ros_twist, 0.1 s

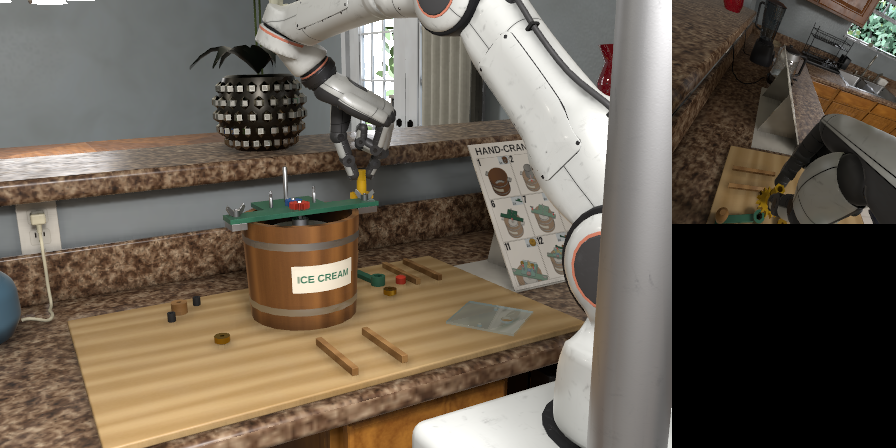R 733 -57 237, 20 -7 -98, -32 -95 0, 0, tips 21 51 177, 23 81 178, 9 64 89, -15 61 80, -31 59 73. Base. Camera -346 516 430, 88 -42 -24, -44 -90 -3

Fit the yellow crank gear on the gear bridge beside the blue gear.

twist: {linear: {x: -0.024, y: 0.184, z: 0.136}, angular: {x: 0.02, y: 0.04, z: 0.46}}
gripper: {position: 0.000}
thumb: {thumb_x: 0.000, thumb_y: 0.000, thumb_z: 0.000}
index: {index_x: 0.000, index_y: 0.000, index_z: 0.000}
middle: {middle_x: 0.000, middle_y: 0.000, middle_z: 0.000}
ring: {ring_x: 0.000, ring_y: 0.000, ring_z: 0.000}
little: {little_x: 0.000, little_y: 0.000, little_z: 0.000}
cmd_vel: {linear: {x: 0.000, y: 0.000}, angular: {z: 0.00}}
